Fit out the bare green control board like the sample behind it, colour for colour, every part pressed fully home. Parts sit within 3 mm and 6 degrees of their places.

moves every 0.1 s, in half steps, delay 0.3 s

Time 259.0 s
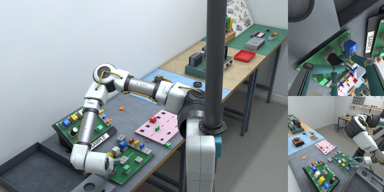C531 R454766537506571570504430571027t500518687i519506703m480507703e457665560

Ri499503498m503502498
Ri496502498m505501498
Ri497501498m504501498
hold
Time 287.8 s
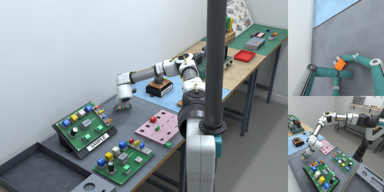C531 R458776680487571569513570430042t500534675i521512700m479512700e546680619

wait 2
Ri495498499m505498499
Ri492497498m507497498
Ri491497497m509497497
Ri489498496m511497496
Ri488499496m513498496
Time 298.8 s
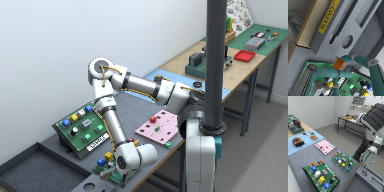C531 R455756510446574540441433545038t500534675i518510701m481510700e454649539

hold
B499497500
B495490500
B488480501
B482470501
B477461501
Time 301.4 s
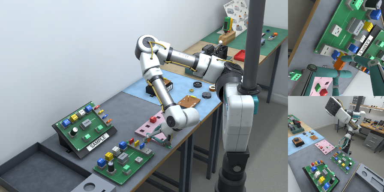C531 R500756569445574540441433544038t500534675i518510701m481510700e499649598

hold
R499520497
R496540498502502501500
R496550498
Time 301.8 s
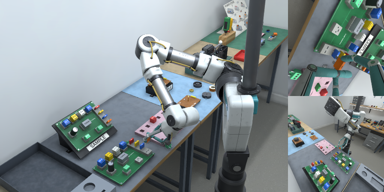C531 R500756570445574539441433544038t500534675i518510701m481510700e499648599

R497544496
R501528498
hold
hold
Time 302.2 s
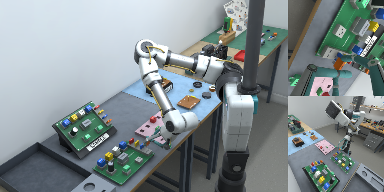C531 R499762570446573540441432544038t500534675i518510701m481510700e497653597

hold
R502502496497500496500
R502504496496498494500
R502508496496498494500
R501508498497498496500
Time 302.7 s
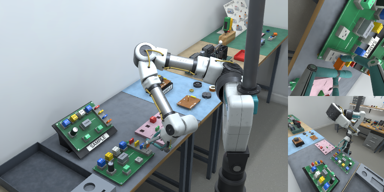C531 R499765570445573540441432544038t500534675i518510701m481510700e496657596

hold
R501504498
hold
R504502497
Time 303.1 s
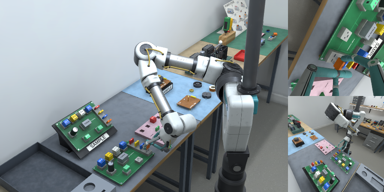C531 R499767570448576538439435545038t500534675i518510701m481510700e497657599

R502502496
R501504498
R501504498
R503504499
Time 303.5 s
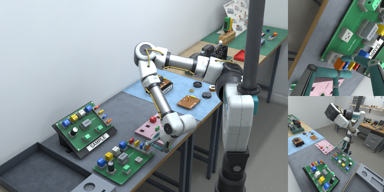C531 R499768570448576538438435545038t500534675i518510701m481510700e497657599

R501502498497500496500
R501500498495500493500
R500498500494500490500
R500498500492500489500
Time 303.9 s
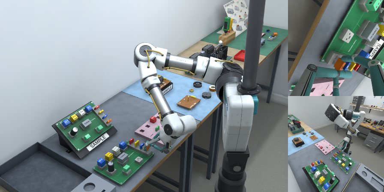C531 R499769570447576538439435545039t500534675i518512700m481511700e497658599

R500498500493500492500
R501498498495500493500
hold
hold
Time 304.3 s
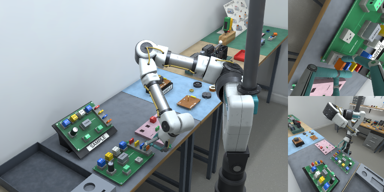C531 R499769570451580535436440547039t500534675i518512700m481512700e498656603

hold
hold
hold
hold
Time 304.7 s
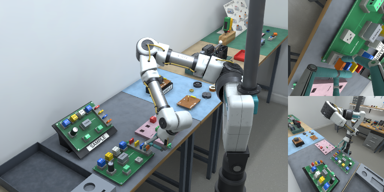C531 R499769570453582534434443548039t500534675i518512700m481512700e499655607

Rt500486511i499496498m504497499
Ri498494498m505495499
Rt500489508i497493497m507494498
Ri494496497m509495497
Rt500497502i492499498m511497497
Rt500496503i490502499m512500497
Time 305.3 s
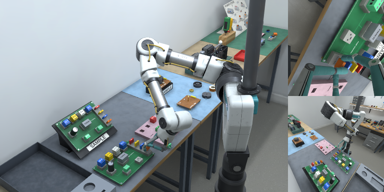C531 R499769569454582533434443548030t500521685i520508699m481509700e499655607

hold
hold
hold
R501502498
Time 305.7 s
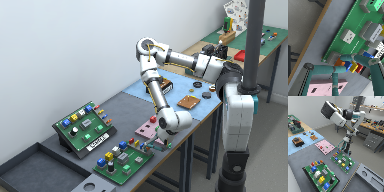C531 R499769570454582534434443548028t500521686i519508699m482508699e499655607

R501504498500498500500
R501506498
R501506498t500497502i497502500m502502500
R501508498t500495503i495503500
R501510498t500492504i493503500m504502500
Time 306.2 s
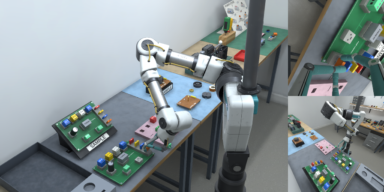C531 R499769570453582533434443548029t500521686i519509699m482509700e499655607

R500512500t500489505i491502499m506501499
R500512500t500486507i490500498m508500498
Rt500482510i488498497m510498498
hold
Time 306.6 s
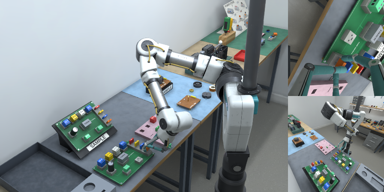C531 R500770569453582533434443548032t500523685i519511700m481511700e499656606

R500504500t500496504i499497499m503498499
R500502500t500494505i498496498m504497498
R500500500t500492507i496495498m506496498
R501500498t500489508i494495497m509496497
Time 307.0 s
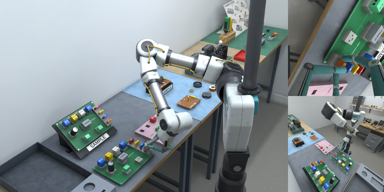C531 R499770569453582533434442548031t500522684i518512700m481511700e498656606

Rt500486508i492497497m510496497
Rt500484508i490499498m512497497
hold
Rt500511491i507504500m492504500
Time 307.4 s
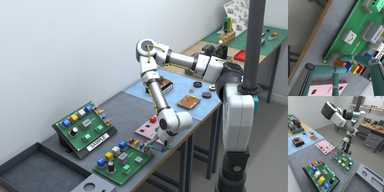C531 R499770570453582533434442548030t500522686i519508699m481509700e499656606

Rt500517487i510506499m489507499
hold
Ri504503500m496503500
Ri499501501m502500501
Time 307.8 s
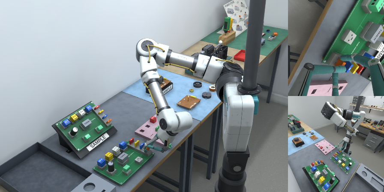C531 R499770570453582533434443548031t500522685i520508699m480510700e499656606

Ri497501501m504499501
hold
hold
hold
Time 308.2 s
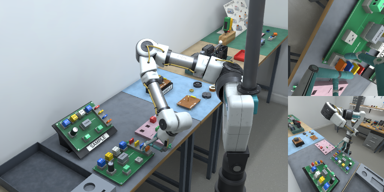C531 R499770570453582533433443548054t500537674i527514699m472515700e498656606

hold
R505470503497502496500
R512444508492506489500
R524432523481512475500
R540444536470518461500
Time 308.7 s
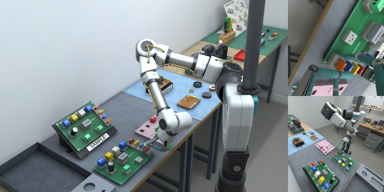C531 R499770570453582533433443548051t500537674i525515699m475514700e498656606

R548464546460524451500
R552480548453524450500
R552492548451526451500
R550500547452524454500
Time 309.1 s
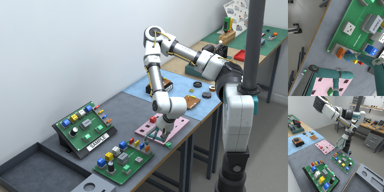C531 R505761574470592525430461560051t500537674i525515699m475514700e508648625

R548510544453522459500
R543522539459520466500e643596603
R531536527470514476500
R521542517483508485500
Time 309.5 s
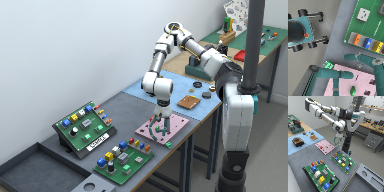C531 R516760581501600498435502576051t500537674i525515699m475514700e534655659

R508532506493504492500
hold
hold
hold
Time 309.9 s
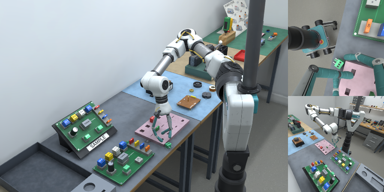C531 R522766585514597480443525578051t500537674i525515699m475514700e553669672

R512510504
R518524509
R520536510e529534514
R513538506
